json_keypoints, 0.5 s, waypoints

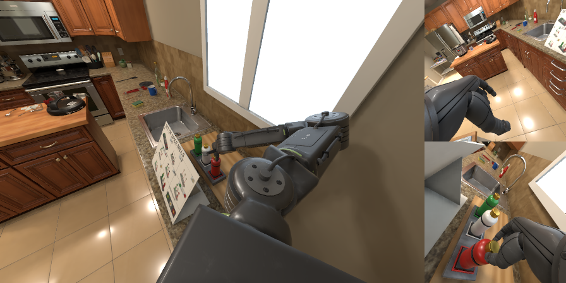R 270 -514 1095, 0 0 -100, 61 -80 0, 12, tips 13 23 104, 12 57 106, 6 37 53, -9 35 47, -18 35 43. L 426 346 1253, -9 -24 -97, -94 34 0, 37, tips 12 -5 104, 13 -73 106, 5 -37 62, -9 -34 55, -18 -33 50. Base. Head -65 42. Camera 87 -76 1620, 32 -68 -67, -91 -42 0
{"right": {"points": [270.8, -514.1, 1214.6, 260.5, -501.0, 1094.7, 280.1, -526.7, 1094.6], "thumb": [12.9, 22.5, 104.1], "index": [12.5, 57.4, 105.9], "middle": [5.5, 37.5, 53.0], "ring": [-8.9, 35.5, 47.3], "little": [-18.3, 34.6, 43.2]}, "left": {"points": [436.8, 375.1, 1369.0, 399.4, 356.0, 1253.1, 452.7, 336.7, 1252.9], "thumb": [12.3, -5.3, 104.5], "index": [12.9, -72.5, 105.6], "middle": [5.5, -36.7, 62.4], "ring": [-8.7, -33.9, 55.5], "little": [-18.2, -33.0, 50.1]}, "base": [0.0, 0.0, 0.000], "head": [-1.134, 0.727]}

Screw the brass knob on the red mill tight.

{"right": {"points": [269.2, -514.1, 1214.7, 252.3, -510.3, 1094.7, 286.9, -517.1, 1094.8], "thumb": [13.0, 19.9, 104.1], "index": [12.5, 58.4, 104.9], "ring": [-9.1, 35.7, 47.2], "little": [-17.8, 33.8, 43.3]}, "left": {"points": [436.1, 375.2, 1369.2, 398.6, 356.1, 1253.2, 452.0, 336.8, 1253.1], "thumb": [12.2, -4.6, 104.5], "index": [12.9, -73.2, 105.6], "middle": [4.7, -36.2, 62.2], "ring": [-8.7, -34.0, 55.6], "little": [-18.0, -33.1, 50.1]}, "base": [0.1, -0.1, 0.000]}
